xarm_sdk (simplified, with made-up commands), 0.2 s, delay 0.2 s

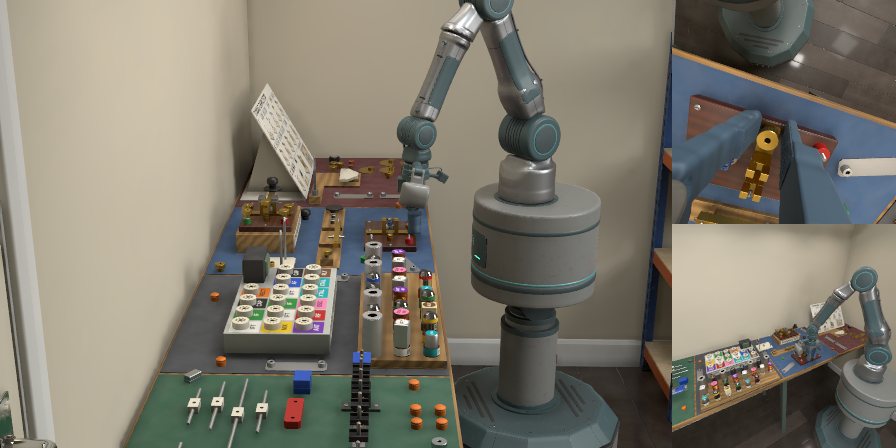R 371 165 798, 1 0 -100, 13 99 0, 28. Base. Camera 839 2543 1626, -11 -94 -32, -99 11 -1
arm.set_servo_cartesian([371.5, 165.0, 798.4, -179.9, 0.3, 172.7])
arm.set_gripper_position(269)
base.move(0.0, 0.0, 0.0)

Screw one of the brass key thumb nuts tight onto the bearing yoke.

arm.set_servo_cartesian([372.6, 160.1, 798.1, -180.3, 0.2, 172.5])
arm.set_gripper_position(0)
base.move(0.0, 0.1, 0.0)
